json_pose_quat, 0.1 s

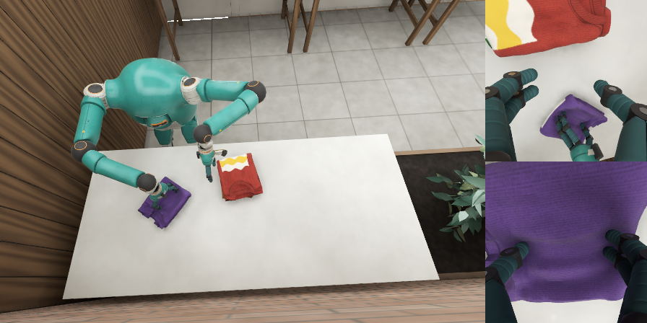R 546 67 823, -2 3 -100, -78 62 3, 93, tips 0 -55 145, 12 55 147, -12 55 147. L 474 304 961, 23 -1 -97, 97 0 23, 69, tips 0 44 146, 12 -42 147, -12 -43 146. Base. Camera 915 465 1963, -43 -2 -90, 4 100 -4
{"right": {"position": [0.546, 0.067, 0.823], "rotation": [0.001, 0.436, -0.900, -0.016], "gripper": 0.093, "thumb": [0.000, -0.055, 0.145], "index": [0.012, 0.055, 0.147], "middle": [-0.012, 0.055, 0.147]}, "left": {"position": [0.474, 0.304, 0.961], "rotation": [0.087, 0.701, 0.703, 0.079], "gripper": 0.069, "thumb": [0.000, 0.044, 0.146], "index": [0.012, -0.042, 0.147], "middle": [-0.012, -0.043, 0.146]}, "base": [0.000, 0.000, 0.000]}

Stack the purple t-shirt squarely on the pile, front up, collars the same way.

{"right": {"position": [0.534, 0.069, 0.820], "rotation": [0.006, 0.380, -0.925, -0.017], "gripper": 0.091, "thumb": [0.000, -0.054, 0.146], "middle": [-0.012, 0.056, 0.147]}, "left": {"gripper": 0.070, "thumb": [0.000, 0.043, 0.146], "index": [0.012, -0.043, 0.147], "middle": [-0.012, -0.042, 0.146]}}
